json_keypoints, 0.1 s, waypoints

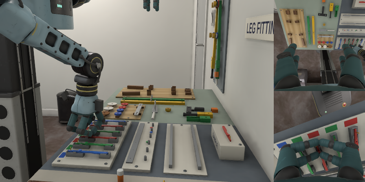R 268 -257 10, -8 2 -100, 33 95 0, 0, tips 19 -7 108, 19 7 108, -19 8 109, -19 -8 109. L 434 125 409, 0 0 -100, 0 -100 0, 112, tips 19 66 131, 19 -66 131, -19 -66 131, -19 66 131. Base. Camera 515 -957 316, -13 97 -23, 99 13 -1
{"right": {"points": [277.6, -259.9, 129.4, 264.6, -266.5, 9.9, 271.2, -247.6, 9.8], "thumb": [18.6, -7.4, 108.3], "index": [18.6, 6.6, 108.1], "middle": [-18.6, 7.9, 108.9], "ring": [-18.6, -7.9, 108.9]}, "left": {"points": [434.2, 124.9, 529.0, 434.1, 59.2, 408.9, 434.0, 190.9, 409.1], "thumb": [18.6, 66.1, 131.0], "index": [18.6, -66.1, 131.0], "middle": [-18.6, -66.1, 131.0], "ring": [-18.6, 66.1, 131.0]}, "base": [0.0, 0.0, 0.000]}

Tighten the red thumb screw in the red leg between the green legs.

{"right": {"points": [281.6, -255.7, 129.3, 267.7, -250.5, 9.8, 285.4, -241.1, 9.9], "thumb": [18.6, -6.9, 108.3], "index": [18.6, 6.3, 107.8], "middle": [-18.6, 5.9, 107.7], "ring": [-18.6, -5.9, 107.8]}, "left": {"points": [434.4, 124.7, 528.9, 434.3, 59.0, 408.9, 434.3, 190.7, 409.0]}, "base": [0.1, 0.0, 0.000]}
